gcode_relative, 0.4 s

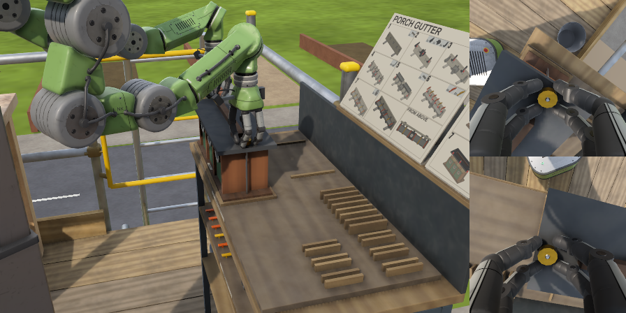R 486 -199 193, -1 0 -100, 29 96 0, 13, tips 18 -14 147, 18 14 147, -18 14 147, -18 -15 147. L 695 135 194, 0 0 -100, 100 1 0, 13, tips 18 14 147, 18 -14 146, -18 -15 147, -18 14 146. Base. Camera -339 -980 685, 64 64 -43, 70 -72 -2

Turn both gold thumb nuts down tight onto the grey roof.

T1 G91 G1 X0.1 Y0.1 Z0.9 A-0.1 B-0.2 C51.1 S13.1
T2 G91 G1 X-0.7 Y0.5 Z-0.4 A0.1 B-0.1 C51.1 S13.0
